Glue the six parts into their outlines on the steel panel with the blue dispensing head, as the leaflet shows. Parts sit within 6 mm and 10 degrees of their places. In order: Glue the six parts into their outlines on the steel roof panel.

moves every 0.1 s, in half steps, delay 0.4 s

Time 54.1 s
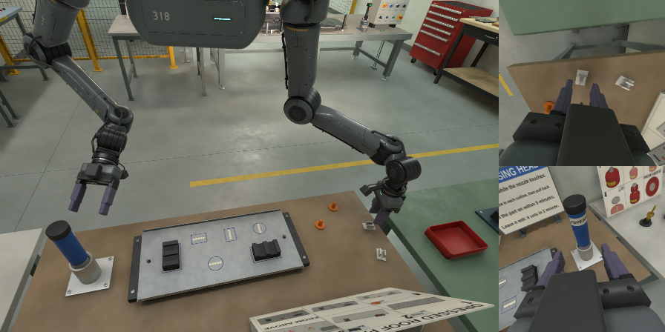C541 R401646359492545411400500509072e355571451 L618676388500600500495500400035e548598433

L497540500
L498540501
L498534501500500500465
L500522500
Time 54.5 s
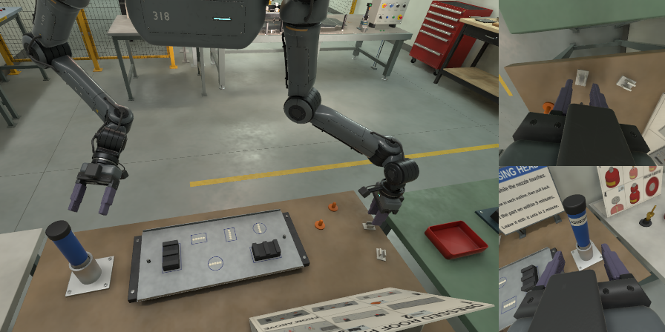C541 R401646359492545411400500509072e355571451 L617679388500600500496500400035e548598434

L500512500
hold
hold
hold
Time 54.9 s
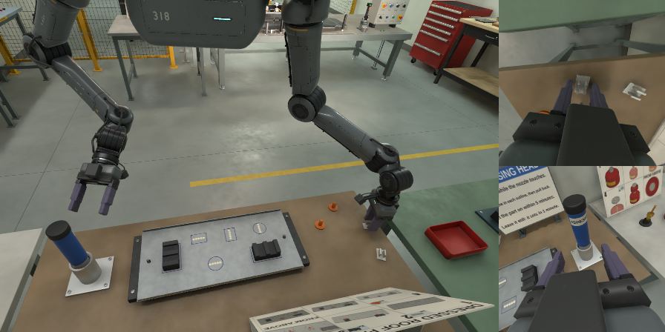C541 R401646359492545411400500509072e355571451 L617687388500600500496500400035e552597435

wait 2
L500488500
L500472500
L499456498
L496446498
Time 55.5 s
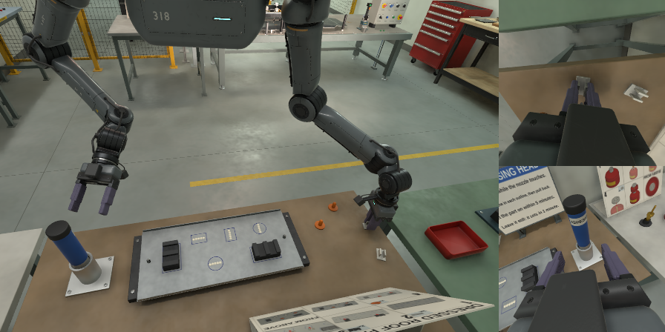C541 R401646359492545411400500509072e355571451 L617688388500600500495500400017e552597435

L475442496500498500500
L447446494501496502500
L419470489501494502500
L402492486500494500500
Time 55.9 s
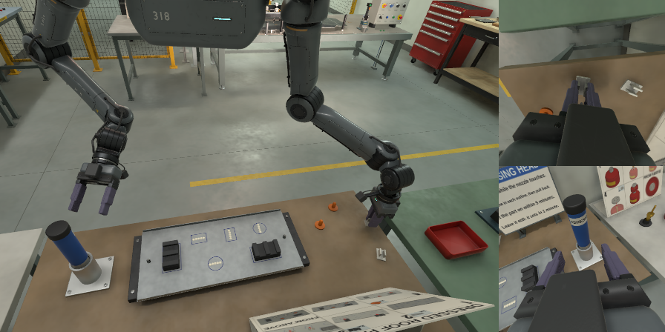C541 R401646359492545411400500509072e355571451 L617680387501600500495500400017e548598434

L392500486500494500500
L392502486501494502500
L392502483498494501500
L394500485498494501500e474482560
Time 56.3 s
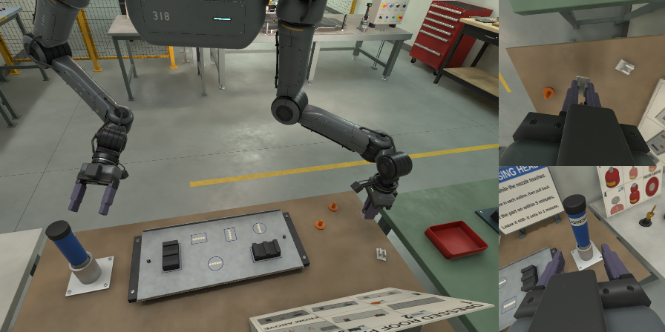C541 R401646359492545411400500509072e355571451 L604671385500600500499500400017e532599436

L394500485
L395500484500496500500
L394500482498494501500
L394502485498494501500
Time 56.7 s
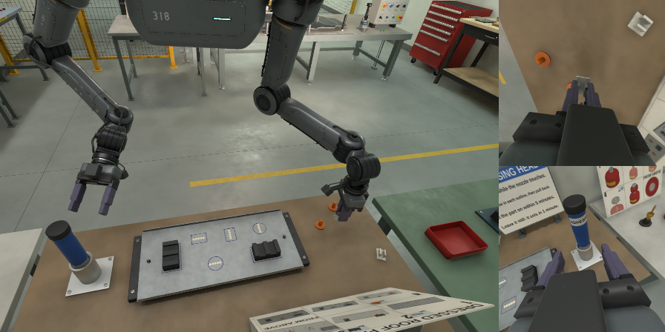C541 R401646359492545411400500509072e355571451 L583671383500600500503500400017e524596445

L394502485500494500500
L394500485501494502500
L392500486500494503500
L390500483498494501500
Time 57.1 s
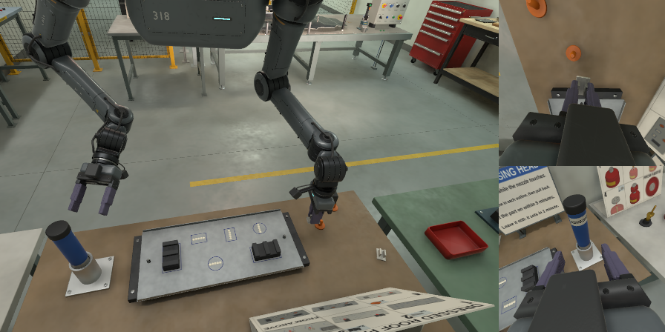C541 R401646359492545411400500509072e355571451 L560671379501600500507500400017e525592458

L394500485500496500500
L394500485501496502500
L391500484500494503500
L392500486500494500500
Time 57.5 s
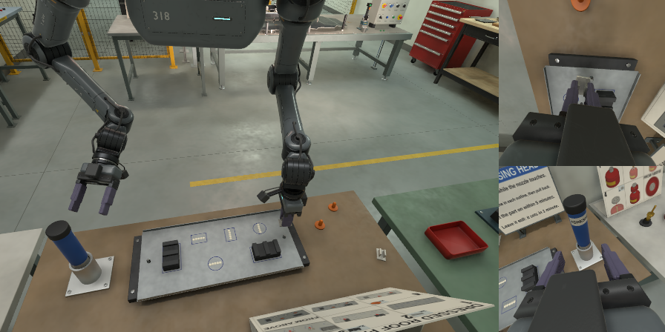C541 R401646359492545411400500509072e355571451 L536671376500600500512500401017e536591463

L395498486500494500500
L395498484
L391500484501496502500
L392502486501494502500e464514435
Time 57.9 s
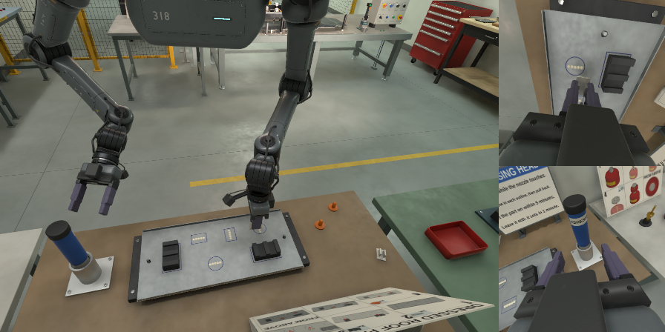C541 R401646359492545411400500509072e355571451 L512672373500600500516500401017e545594454

L402510486498494501500e458510444
L419522489498496501500e450506457
L447528494e458502476
L480530497e477500492
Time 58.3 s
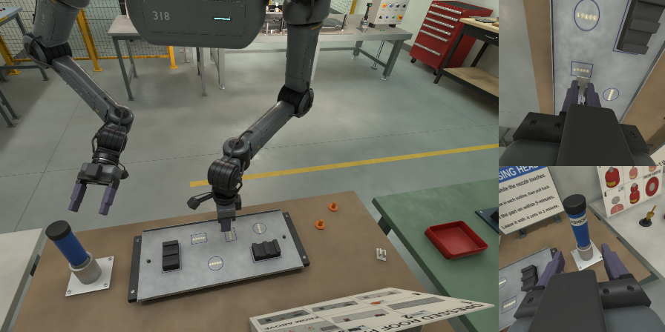C541 R401646359491545411400500509072e355571451 L486672369500600500520500402017e541598435

L499520498e490500500
L501506502
hold
hold
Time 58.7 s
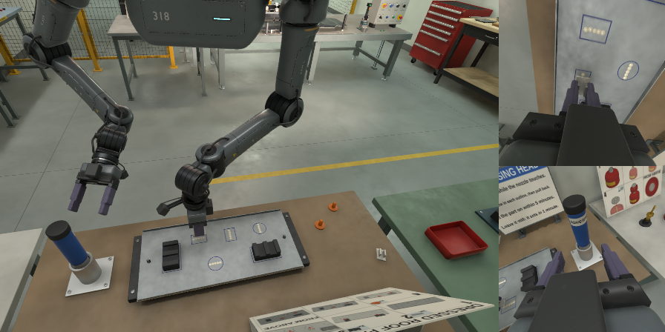C541 R401646359491545411400500509072e355571451 L471676367500600500523500403017e533599429

L502508499
L502516499
L500516500
L500514500
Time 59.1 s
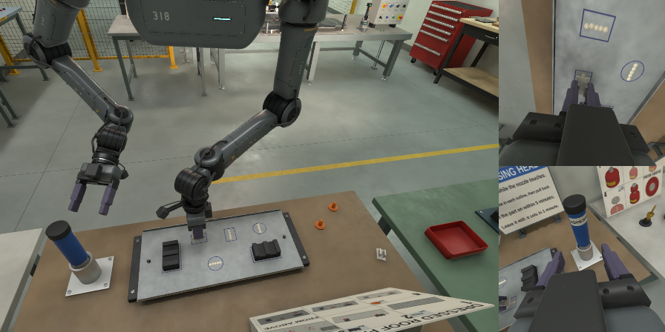C541 R401646359492545411400500509072e355571451 L471678367500600499523499403017e532599429

L499512498
L500510500500500500511
L500506500
hold
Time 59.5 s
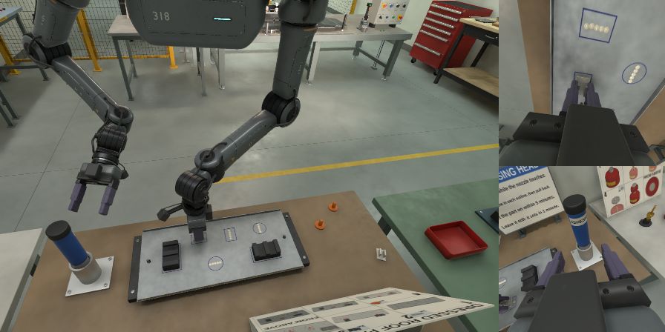C541 R401646359492545411400500509072e355571451 L471681367500600500523500403017e531599429

hold
hold
hold
hold
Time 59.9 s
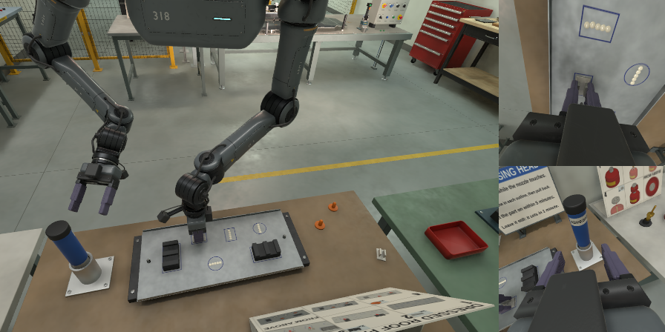C541 R401646359492545411400500509072e355571451 L471682367500600500523500403017e530599429

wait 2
L500486500
L500472500
L500458500
L504448499502502499507
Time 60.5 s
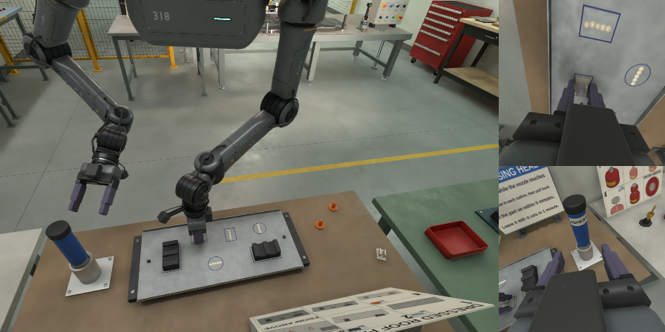C541 R401646359492545411400500509072e355571451 L471683367500600500523500403028e530599429

L528454498502514499500
L557470497500526500500
L578486499500532500500
L585496499500534500500
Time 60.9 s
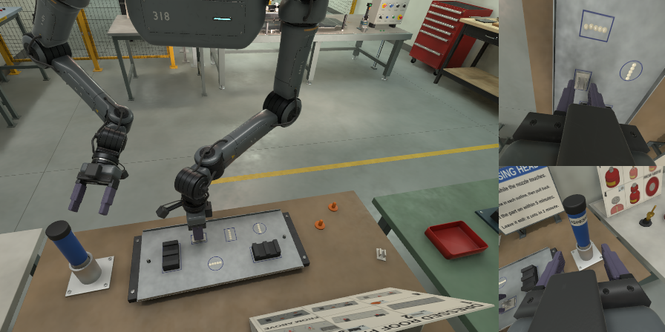C541 R401646359492545411400500509072e355571451 L471676367500600500523500403028e532599429

L588500496500536500500
L590502495500536500500
L590502495500536500500
L590500495502536499500
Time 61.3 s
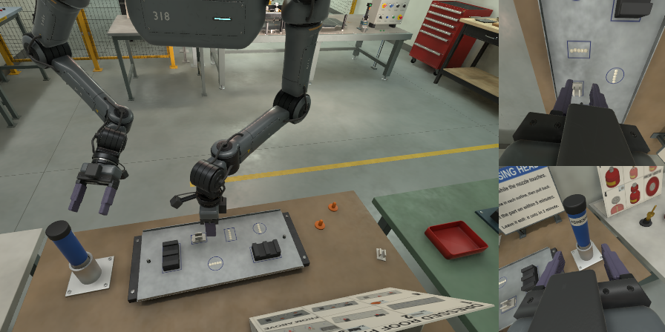C541 R401646359492545411400500509072e355571451 L484670366500600500503500400035e540599434

L590500495502536499500
L590500495500536500500
L589500498499534498500
L588500496499534498500e493498510
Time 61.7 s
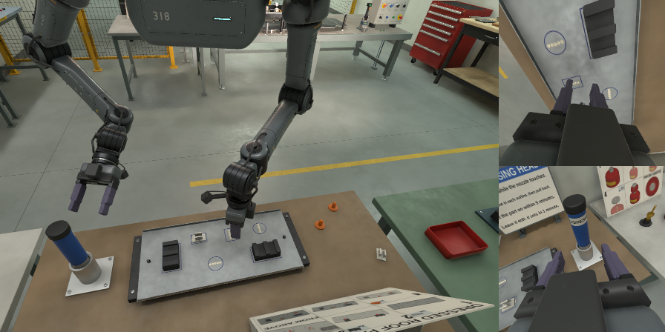C541 R401646359492545411400500509072e355571451 L504670365500600500475500403035e544597444

L591500494500536500500e486500500
L590500495500536500500e479502495
L588500496500536500500
L590500495502536499500
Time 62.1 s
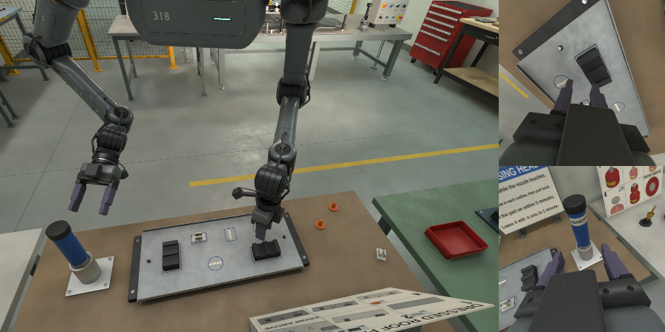C541 R401646359492545411400500509072e355571451 L526670364500600500447500415035e541595451

L590500495502534499500
L590500495499534498500
L591500497500536500500
L593498496502536499500
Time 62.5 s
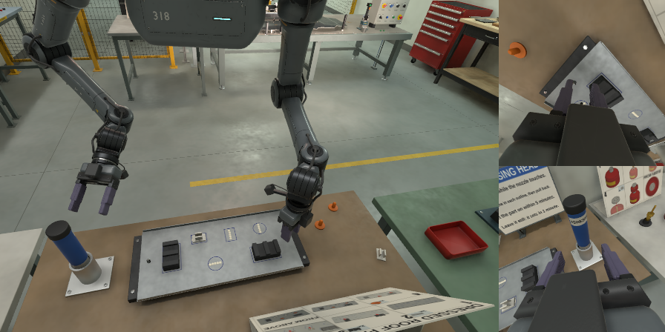C541 R401646359492545411400500509072e355571451 L546670363500600500426500433035e536596448

L590500495500534500500
L590500495499534498500e549502462
L590498495499536498500e561498464
L593498496502536499500e564492466
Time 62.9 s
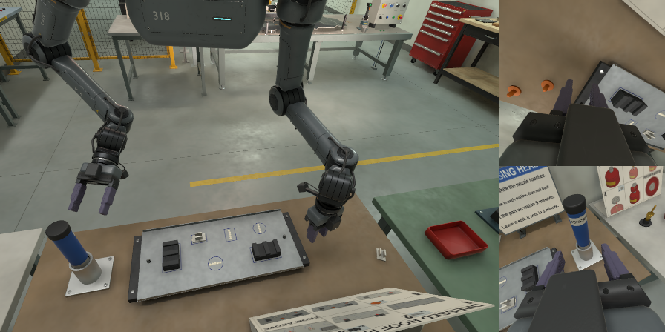C541 R401646359492545411400500509072e355571451 L564670363499600500412499453035e537597442

L588502496502536499500e571488472
L588504496500536500500e581482479
L591508497500534500500
L588512496500534500500
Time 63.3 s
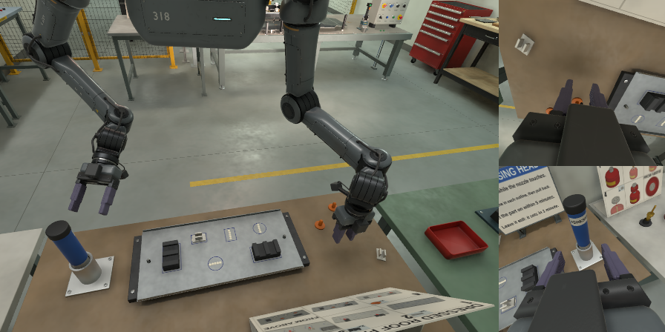C541 R401646359492545411400500509072e355571451 L584670362500600499402500478035e546598434

L583518495500534500500
L574522497500532500500
L555520498499522498500
L533512498499514498500
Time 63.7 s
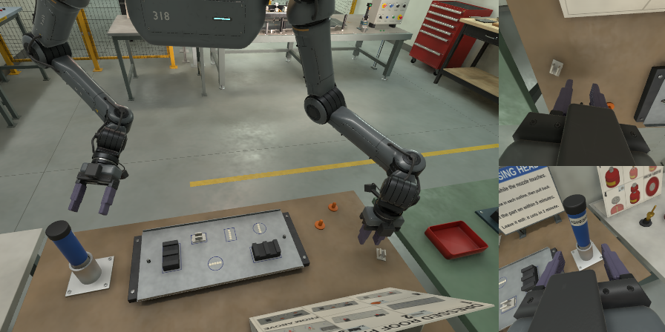C541 R401646359492545411400500509072e355571451 L606672361500600500400500508035e568592428

L513506501
hold
hold
hold
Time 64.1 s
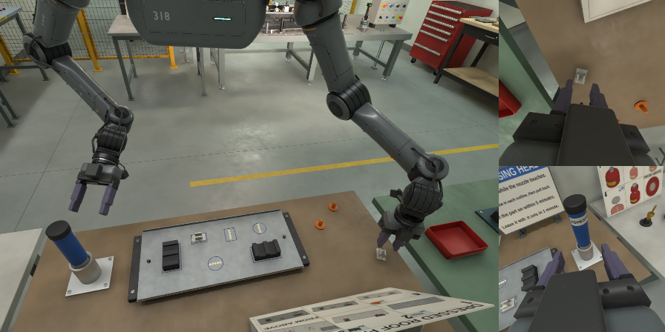C541 R401646359492545411400500509072e355571451 L618676360500600500404500527035e579587424

hold
L500508500
L497516500
L494528502
L494540502
